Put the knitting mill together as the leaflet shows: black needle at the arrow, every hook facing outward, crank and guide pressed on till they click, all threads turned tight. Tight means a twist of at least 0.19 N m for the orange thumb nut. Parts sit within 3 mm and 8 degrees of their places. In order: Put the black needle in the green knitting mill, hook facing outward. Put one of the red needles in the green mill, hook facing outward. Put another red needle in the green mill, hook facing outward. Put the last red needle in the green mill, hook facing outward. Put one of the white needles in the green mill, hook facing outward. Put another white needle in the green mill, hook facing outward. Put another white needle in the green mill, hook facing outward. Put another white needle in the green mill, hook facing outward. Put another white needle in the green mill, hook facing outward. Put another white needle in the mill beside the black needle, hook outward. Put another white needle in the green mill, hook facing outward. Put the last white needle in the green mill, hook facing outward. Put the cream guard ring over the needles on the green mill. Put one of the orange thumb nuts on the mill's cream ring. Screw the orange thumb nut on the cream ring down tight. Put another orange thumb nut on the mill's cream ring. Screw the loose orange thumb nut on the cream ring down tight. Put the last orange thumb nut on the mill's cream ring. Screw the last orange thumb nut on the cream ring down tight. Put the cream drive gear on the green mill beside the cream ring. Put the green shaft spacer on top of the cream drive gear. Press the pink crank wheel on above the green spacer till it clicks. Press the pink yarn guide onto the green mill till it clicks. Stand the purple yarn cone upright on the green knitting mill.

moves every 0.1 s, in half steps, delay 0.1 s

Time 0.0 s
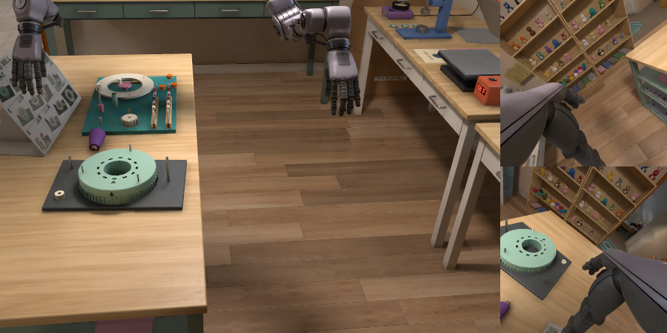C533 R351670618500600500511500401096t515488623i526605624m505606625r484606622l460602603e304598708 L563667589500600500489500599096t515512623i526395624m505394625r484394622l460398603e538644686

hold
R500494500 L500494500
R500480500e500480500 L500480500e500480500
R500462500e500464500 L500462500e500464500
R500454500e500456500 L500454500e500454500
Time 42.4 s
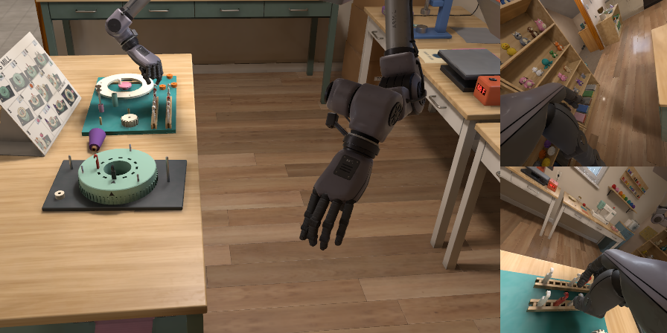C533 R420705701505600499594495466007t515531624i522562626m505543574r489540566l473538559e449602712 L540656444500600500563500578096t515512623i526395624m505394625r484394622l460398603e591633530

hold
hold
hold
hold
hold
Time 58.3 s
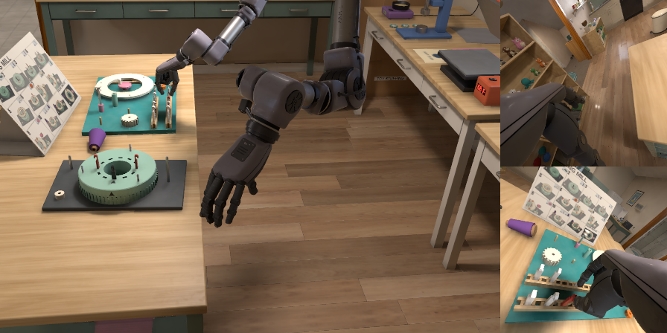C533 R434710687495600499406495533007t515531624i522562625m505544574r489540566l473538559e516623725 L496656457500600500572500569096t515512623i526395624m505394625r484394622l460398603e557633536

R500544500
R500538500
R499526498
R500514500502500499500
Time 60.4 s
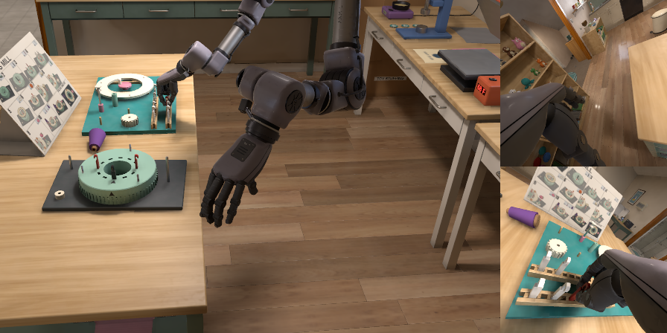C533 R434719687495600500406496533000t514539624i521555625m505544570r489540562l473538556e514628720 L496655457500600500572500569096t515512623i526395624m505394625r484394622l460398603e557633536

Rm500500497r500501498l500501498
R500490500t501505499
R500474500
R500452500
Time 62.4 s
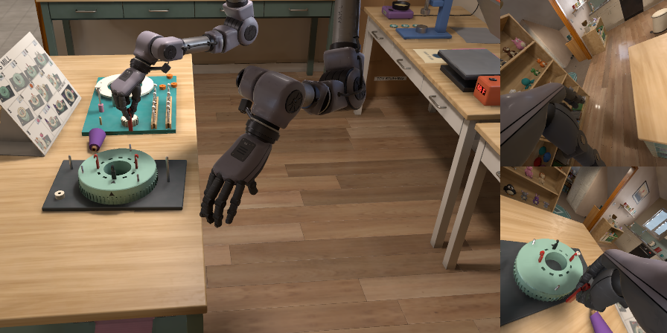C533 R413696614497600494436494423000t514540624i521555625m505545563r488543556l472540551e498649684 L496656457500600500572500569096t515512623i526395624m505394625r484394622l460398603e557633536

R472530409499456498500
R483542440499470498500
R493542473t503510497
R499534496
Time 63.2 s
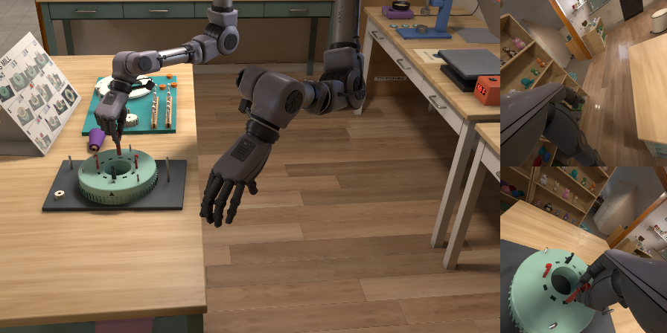C533 R408705597500600493460494409000t514540624i521555626m505545563r488543556l472540551e482651668 L496656457500600500572500569096t515512623i526395624m505394625r484394622l460398603e557633536

Rm500499503r500499502l500499502
Rr500499502
hold
hold
hold
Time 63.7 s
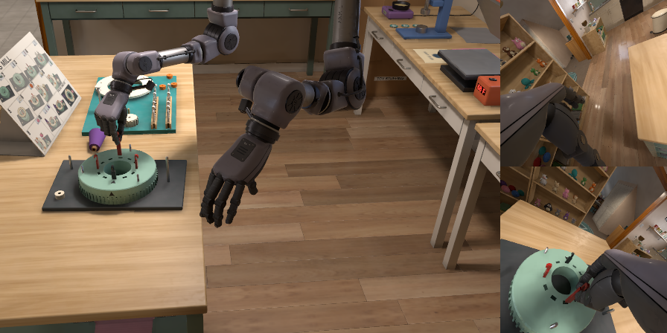C533 R409705597500600493460494409000t515539624i521555626m505544566r488542559l472540553e482651668 L496655457500600500572500569096t515512623i526395624m505394625r484394622l460398603e557633536

R498502501499498498500
R497506502495498496500
R497508502495498496500
R498510501
R500510500
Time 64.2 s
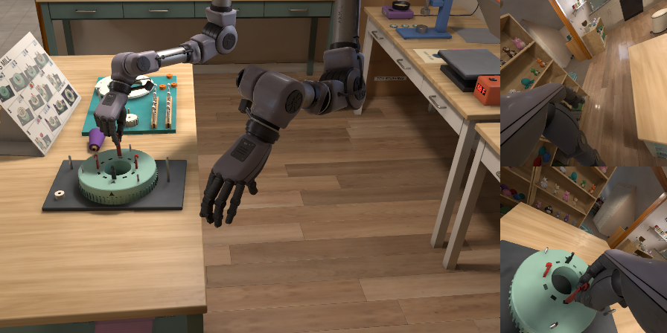C533 R408706597501600491461492408000t515539624i521555626m505544566r488542559l472540553e481651670 L496656457500600500572500569096t515512623i526395624m505394625r484394622l460398603e557633536

R500510500
R500510500
R502510499t501504499m500500501r500500501l500499501
R500510500
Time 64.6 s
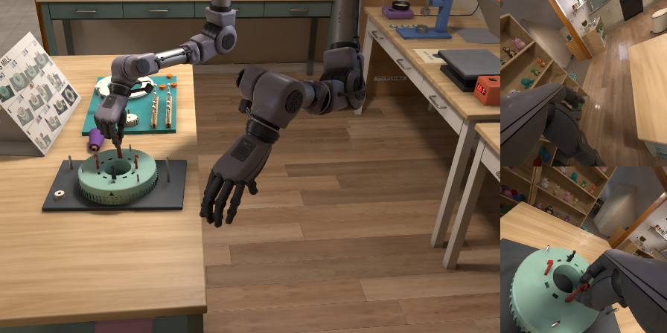C533 R408708597502600491461492408000t515539624i521555626m505544566r488542559l472540553e480651670 L496656457500600500572500569096t515512623i526395624m505394625r484394622l460398603e557633536

R500510500
R500510500
R500510500
R500510500
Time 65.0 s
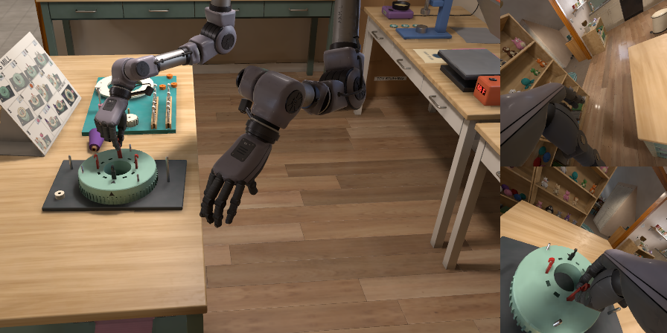C533 R408710597502600491461492408000t515539625i521555626m505544567r488542560l473539554e480651669 L496655457500600500572500569096t515512623i526395624m505394625r484394622l460398603e557633536

R500510500
R500508500
R500504500
hold
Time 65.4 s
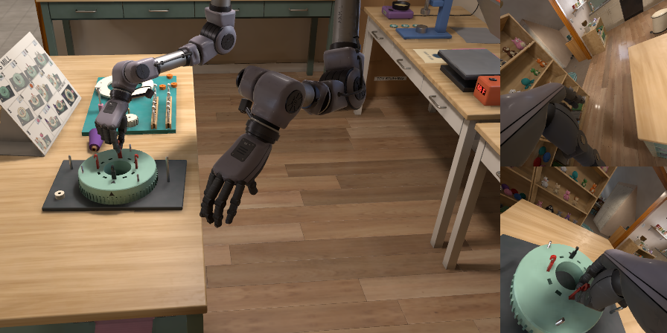C533 R408712597502600491461492408000t515539625i521555626m505544567r488542560l473539554e480651669 L496656457500600500572500569096t515512623i526395624m505394625r484394622l460398603e557633536

hold
Rt500502499i500498499
Rt500501500i500500501
Rt500499500i500501500
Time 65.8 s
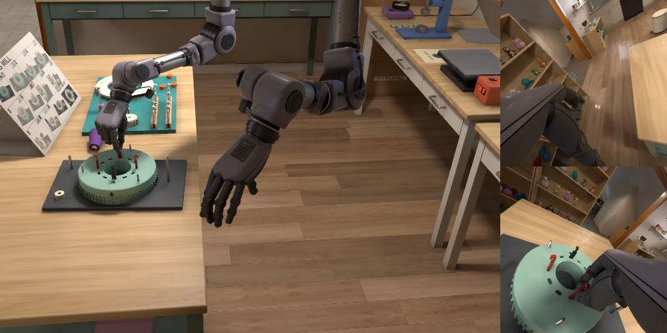C533 R408712597502600491461492408000t515539625i521555626m505544567r488542560l473539554e480651669 L496656457500600500572500569096t515512623i526395624m505394625r484394622l460398603e557633536

hold
Rt500499500i500501499
Rt500498500i500502500
Rt500495500i500505500
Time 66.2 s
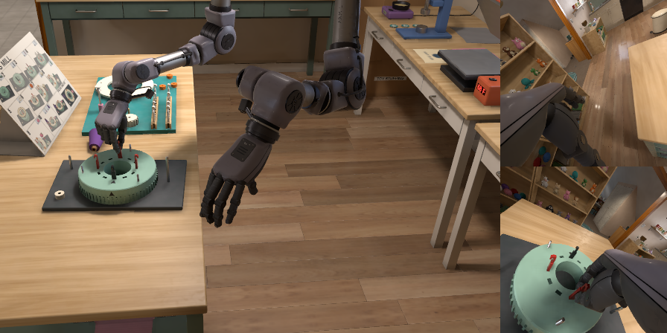C533 R408712597502600491461492408000t515537625i521556626m505544567r488542560l473539554e480651669 L496656457500600500572500569096t515512623i526395624m505394625r484394622l460398603e557633536

Rt501493500i501505500m500500504r500499503l500499503
Rt500495500m500500505r500499505l500499504
Rm500500505r500499505l500499504
Rm500500504
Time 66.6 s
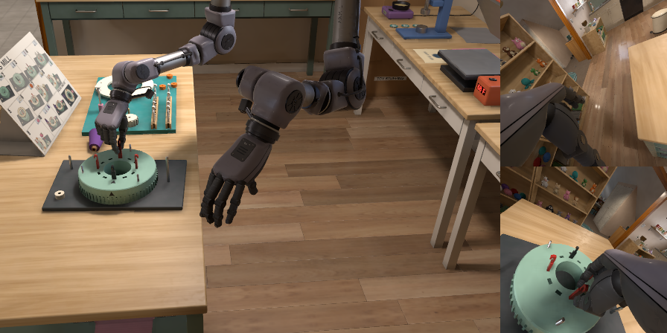C533 R408712597502600491461492408007t515531625i522562626m505544570r489541562l473538556e480651669 L496656457500600500572500569096t515512623i526395624m505394625r484394622l460398603e557633536

Rl500500502
R500490500r500500501
R500472500
R500450507
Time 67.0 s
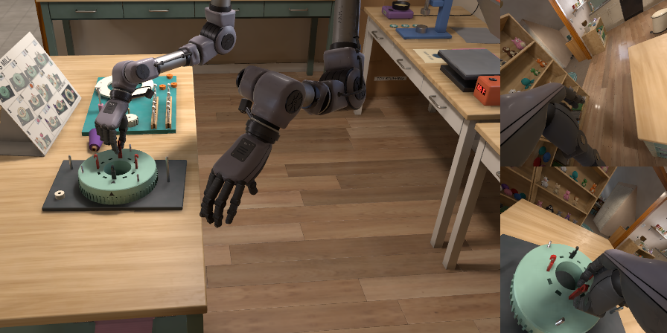C533 R408712597502600491461492408007t515531625i522562626m505544574r489540565l473537559e480651669 L496656457500600500572500569096t515512623i526395624m505394625r484394622l460398603e557633536

R503432520500504500500
R507438550500518500500
R511468586502540499500
R517496614502554499500
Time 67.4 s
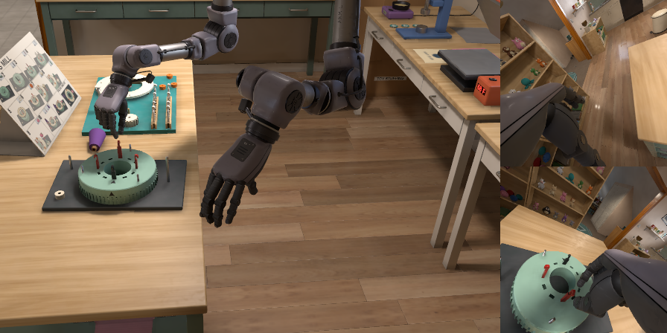C533 R409700601501600490456492410008t515531625i522562626m505544574r489540566l473538560e483651675 L496655457500600500572500569096t515512623i526395624m505394625r484394622l460398603e557633536

R517508621502556499500
R516510623503554500500
R516510623503554500500
R516510620503554500500
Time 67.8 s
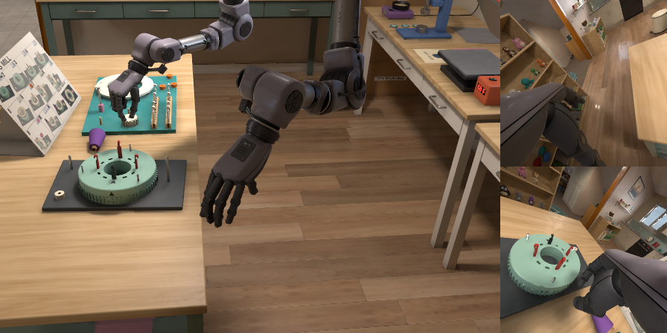C533 R412699626498600492426493433008t515531625i522562626m505544574r489540566l473538560e495647694 L496655457500600500572500569096t515512623i526395624m505394625r484394622l460398603e558633536

R515510611501550502500
R513510609501548502500
R515510608502548499500
R514510607502548499500
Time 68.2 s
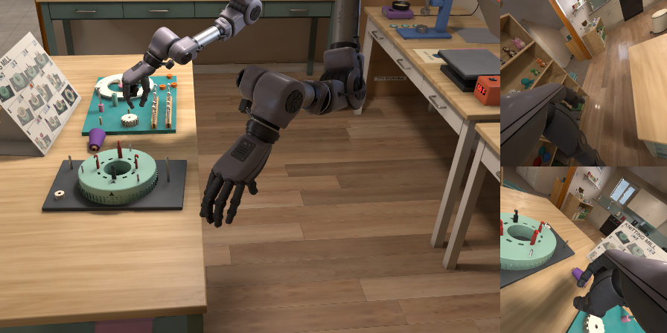C533 R415701650496600494407494465008t515531625i522562626m505544574r489540566l473538560e502638712 L496655457500600500572500569096t515512623i526395624m505394625r484394622l460398603e557633536

R513510609503548500500
R515510615503550500500
R516510620502554499500
R515510611502550499500
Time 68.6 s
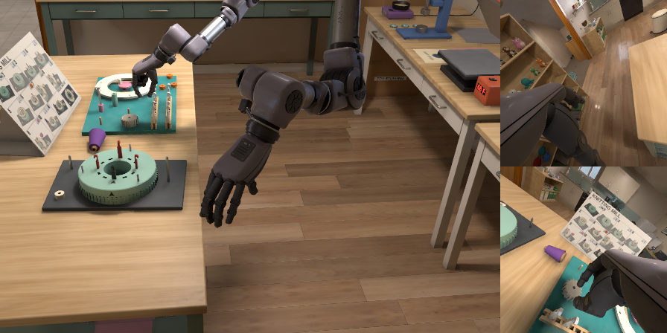C533 R418703673495600496400495499008t515531625i522562626m505544574r489540566l473538560e502628726 L496655457500600500572500569096t515512623i526395624m505394625r484394622l460398603e557633536

R512508598502544499500
R507512570502532499500
R504522539502518499500
R503522515
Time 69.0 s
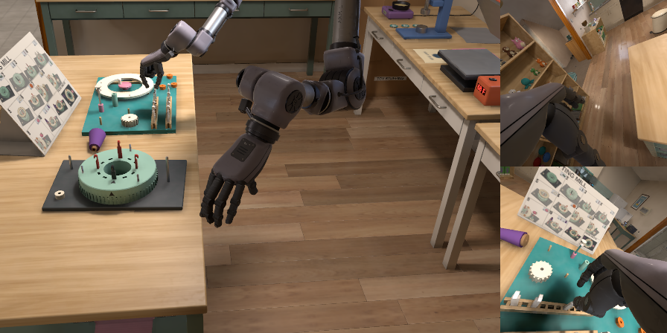C533 R420705693495600498405496529008t515531625i522562626m505544574r489540566l473538560e498618736 L496656457500600500572500569096t515512623i526395624m505394625r484394622l460398603e557633536

hold
hold
hold
hold
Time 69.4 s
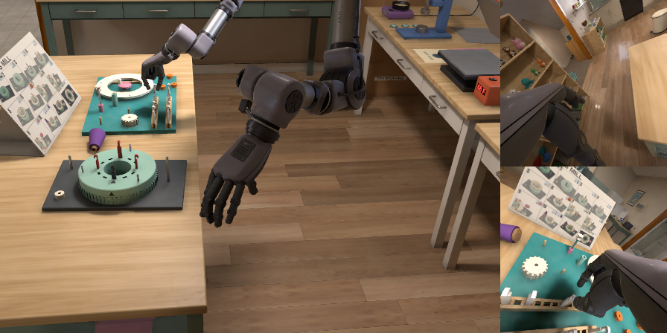C533 R421707695495600499405496532008t515531625i522562626m505544574r489540566l473538560e499619735 L496656457500600500572500569096t515512623i526395624m505394625r484394622l460398603e557633536

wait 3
R498518501
R497534500502500499500
R499544498
R500544500
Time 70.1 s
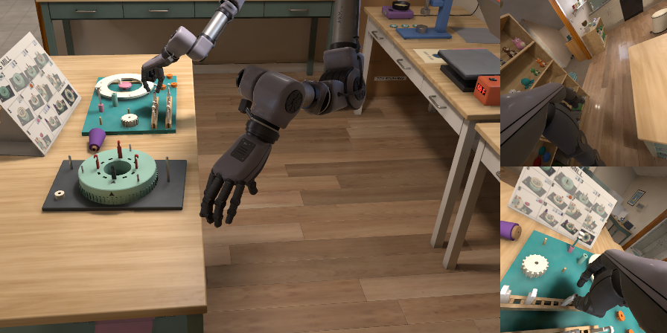C533 R420711695495600499405496532008t515531625i522562626m505544574r489540566l473538560e500622733 L496656457500600500572500569096t515512623i526395624m505394625r484394622l460398603e557633536

R501536502
R500526500
R500514500
hold
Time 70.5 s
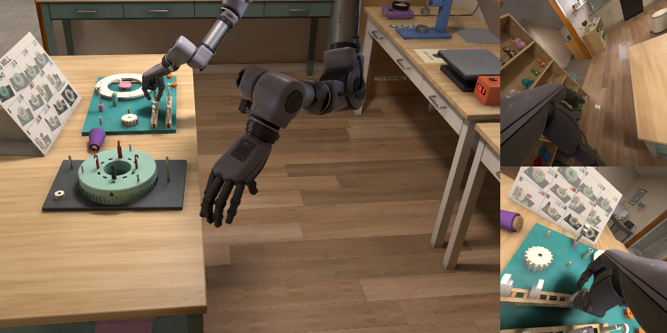C533 R421718695496600500405496532008t515531625i522562626m505544574r489540566l473538560e500626728 L496655457500600500572500569096t515512623i526395624m505394625r484394622l460398603e557633536

hold
Rt500503500i500498500
Rt500506500i499495500
Rt500506500
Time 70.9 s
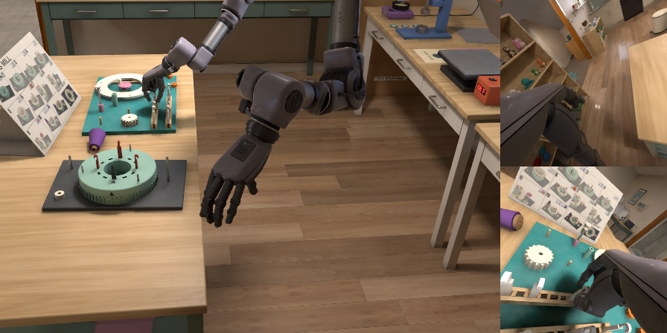C533 R421719695496600500405496532007t515531625i522562626m505544574r489540566l473538560e501627728 L496656457500600500572500569096t515512623i526395624m505394625r484394622l460398603e557633536

Rt500506500i499494500
Rt500506500i499494500
Rt500506500i499494500
Rt501503499i500496499
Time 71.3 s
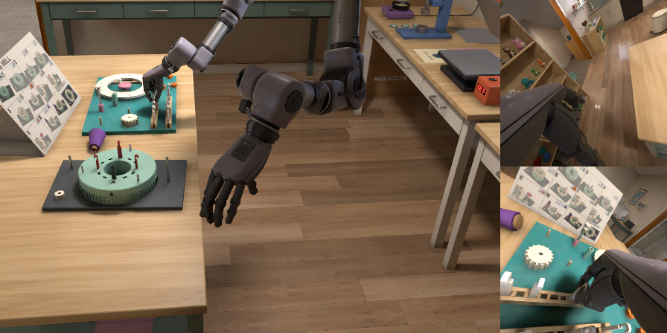C533 R421719695496600500405496532000t515538625i521556626m505544574r489540566l473538560e500627728 L496656457500600500572500569096t515512623i526395624m505394625r484394622l460398603e557633536

Rt501507497i499492496m500500499r500500499l500500499
Rt502511495i499489494m500500497r500500497l500500497
Rt502514495i499489495
Rm500500497r500500497l500500497
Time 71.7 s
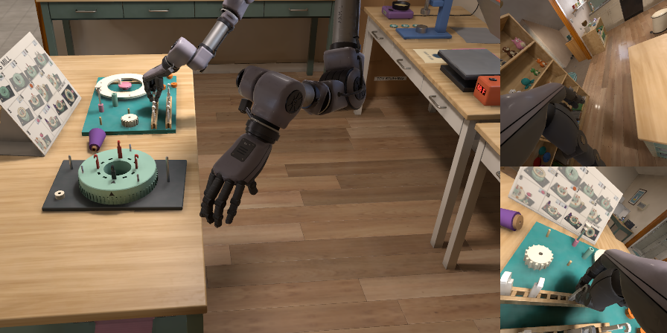C533 R421719695496600500405496532000t514539625i521553626m505544573r489540565l473538558e500627728 L496656457500600500572500569096t515512623i526395624m505394625r484394622l460398603e557633536

Rt503511496i499489495m500500497r500500497l500500498
Rm500500497l500500498
Rm500500497r500500497l500500498
hold
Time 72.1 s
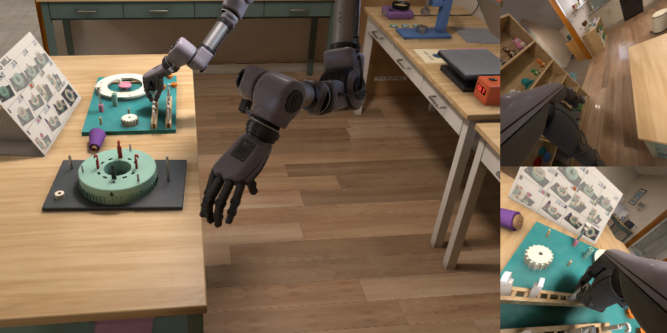C533 R421719695496600500405496532000t514540624i521554625m505544568r489540561l473538555e501627728 L496656457500600500572500569096t515512623i526395624m505394625r484394622l460398603e557633536

R500496500m500500497r500501497l500501498
R500482500
R497466500m500500497r500501498l500501498
R496448495
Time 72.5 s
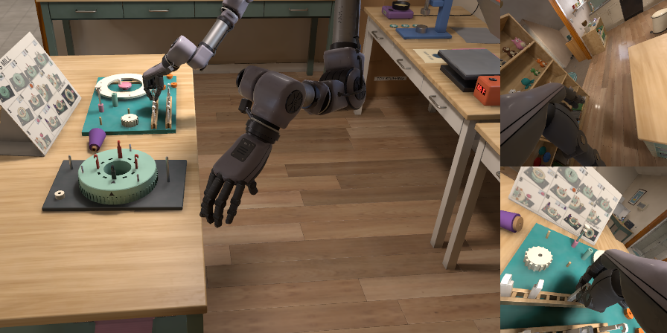C533 R421717695496600500405496532000t514540624i521554625m505544565r488541557l473538553e500626729 L496655457500600500572500569096t515512623i526395624m505394625r484394622l460398603e557633536

R497436485500496500500
R491450457500472500500t504511497m500501499r500501499l500501499
R484472427500446500500
R478486407498432501500
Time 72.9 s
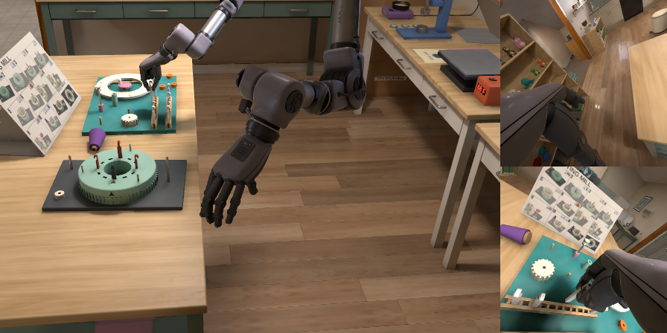C533 R419706689496600499402496519000t514540624i521554625m505544563r488542556l472539551e499621734 L496656457500600500572500569096t515512623i526395624m505394625r484394622l460398603e557633536

R479492404498432501500
R481496410498438501500
R481496417498442501500
R482496421498446501500
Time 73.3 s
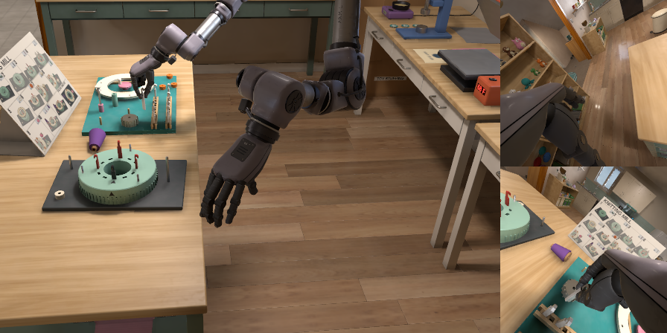C533 R415705669496600497404495473000t514540624i521554625m505545563r488543556l472540551e496626730 L496655457500600500572500569096t515512623i526395624m505394625r484394622l460398603e557633536

R483496426500450500500
R484498427499450498500
R482496429499450498500
R481496427500448500500
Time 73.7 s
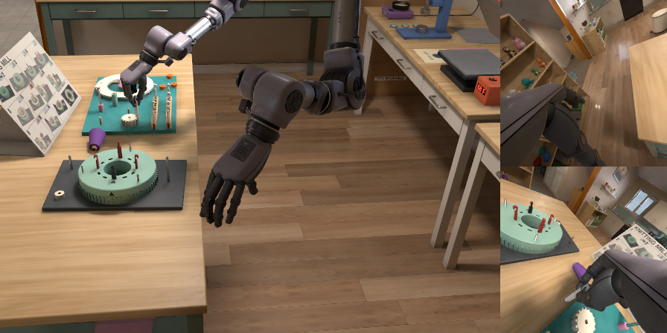C533 R411704654497600496420495440000t514540624i521554625m505545563r488543556l472540551e491632723 L496655457500600500572500569096t515512623i526395624m505394625r484394622l460398603e557633536

R483496423500446500500
R482496419500444500500
R479496414499440498500
R477496405499434498500
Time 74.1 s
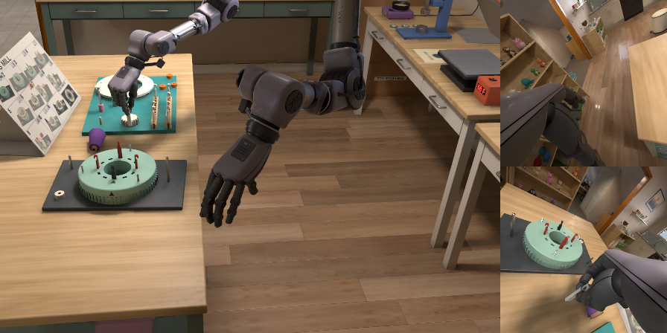C533 R408703637499600495450495414000t514540624i521554625m505545563r488543556l472540551e481639714 L496656457500600500572500569096t515512623i526395624m505394625r484394622l460398603e557633536

R476496403499432498500
R476496396499428498500
R474494390499424498500
R474494387499422498500
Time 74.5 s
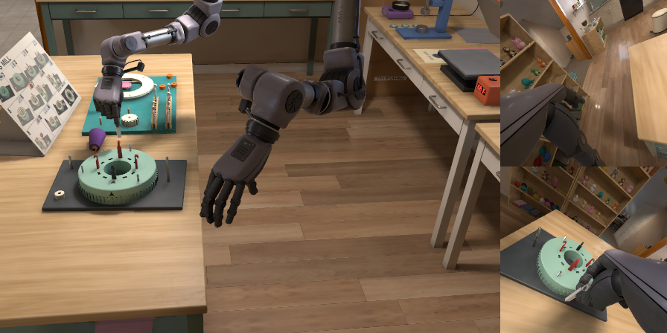C533 R403703616502600494497494400000t514540624i521554625m505545563r488543556l472540551e466646695 L496656457500600500572500569096t515512623i526395624m505394625r484394622l460398603e557633536

R473494386500422500500
R476496393500426500500
R480500413500438500500
R489510444500460500500
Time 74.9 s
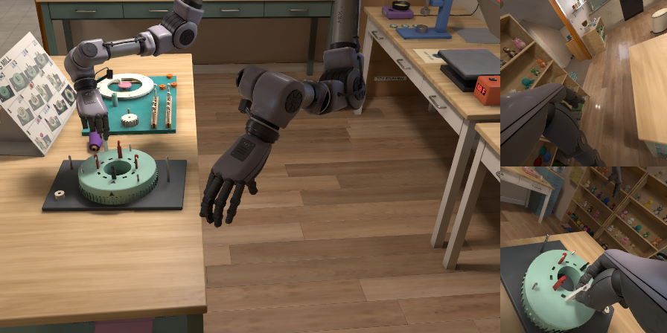C533 R398702594505600495549493413000t514540624i521554625m505545563r488543556l472540551e450644662 L496655457500600500572500569096t515512623i526395624m505394625r484394622l460398603e557633536

R495518474500484500500
R502520499
R500508500
hold
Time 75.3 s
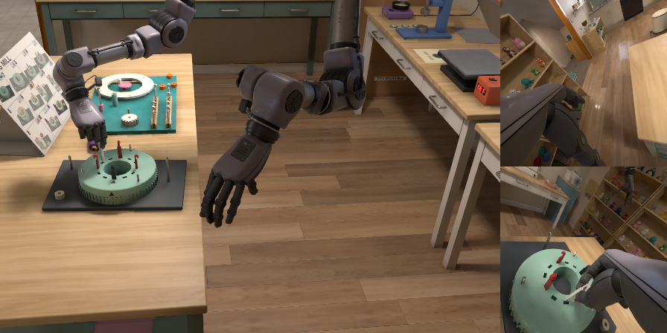C533 R397705589506600496559493420000t514540624i521554625m505545563r488543556l472540551e443638648 L496656457500600500572500569096t515512623i526395624m505394625r484394622l460398603e557633536

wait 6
R500502500501500502500
R500506500499500506500
R500508500498500507500
R501512502
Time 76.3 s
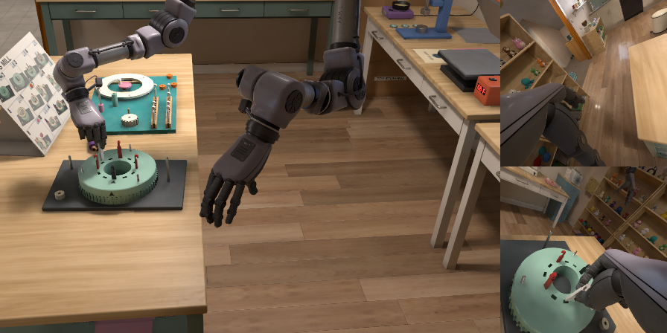C533 R397705589504600496559494419000t514540624i521554625m505545563r488543556l472540551e444638648 L496655457500600500572500569096t515512623i526395624m505394625r484394622l460398603e557633536

R500512500501500502500t505511496l500501500
R500512500
R500510500
R500512500
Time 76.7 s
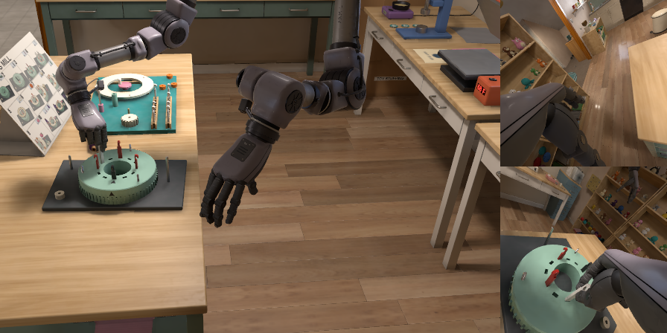C533 R397708589502600496559495419000t515540624i521554625m505545563r488543556l472540551e444639648 L496655457500600500572500569096t515512623i526395624m505394625r484394622l460398603e557633536

R500512500
R500510500
R500510500
R499512498
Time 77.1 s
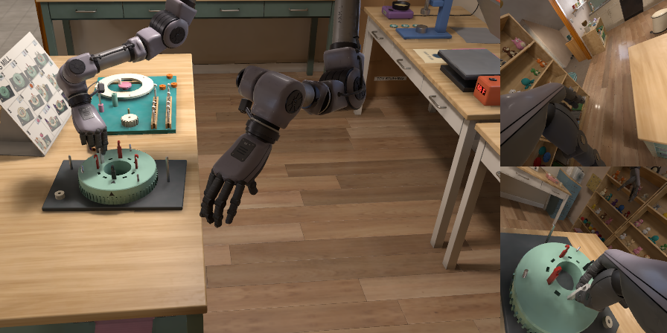C533 R397710589502600496559495419000t515540624i521554625m505545563r488543556l472541551e444638647 L496656457500600500572500569096t515512623i526395624m505394625r484394622l460398603e557633536

R499512498
R500510500
R501512502
R500512500
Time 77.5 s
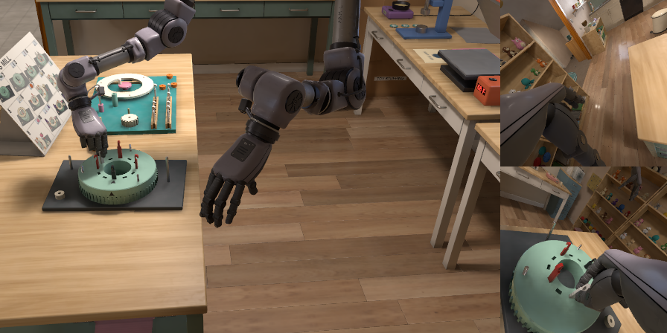C533 R397713589502600496559495419000t515540624i521554625m505545563r488543556l472541551e443637646 L496655457500600500572500569096t515512623i526395624m505394625r484394622l460398603e557633536

R500510500
R500504500
hold
hold
